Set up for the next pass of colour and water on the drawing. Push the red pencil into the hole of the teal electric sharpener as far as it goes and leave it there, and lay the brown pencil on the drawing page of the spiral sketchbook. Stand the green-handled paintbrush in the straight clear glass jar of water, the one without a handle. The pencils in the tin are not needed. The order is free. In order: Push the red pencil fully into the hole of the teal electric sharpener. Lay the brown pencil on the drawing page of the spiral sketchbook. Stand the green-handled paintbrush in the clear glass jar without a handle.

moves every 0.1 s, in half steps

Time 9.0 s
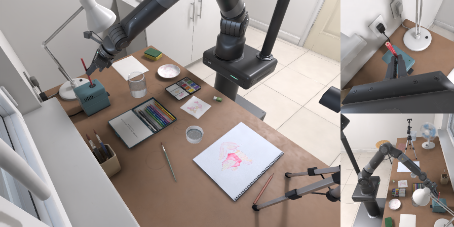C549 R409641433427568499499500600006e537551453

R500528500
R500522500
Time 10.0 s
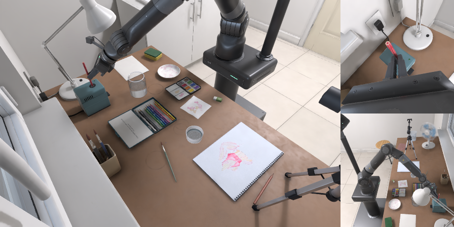C549 R409646433427568499499500600011e537554451

hold
hold
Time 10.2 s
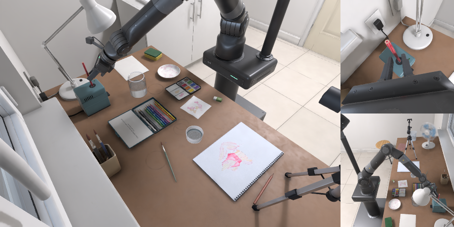C549 R409646433427568499499500600028e536554451

hold
hold
R505496498
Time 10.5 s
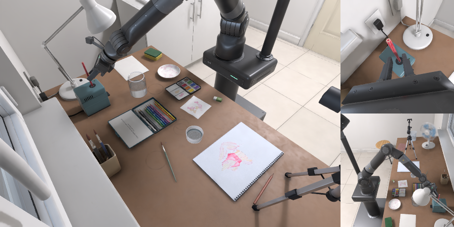C549 R409646433427568499499500600027e536554451

R514496499
R527494492502496501500
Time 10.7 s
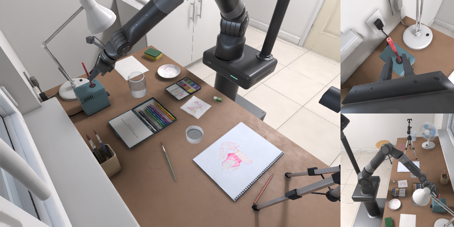C549 R410646432427568499499500600027e537553451

R538494484507490499500
R556492464515480497500
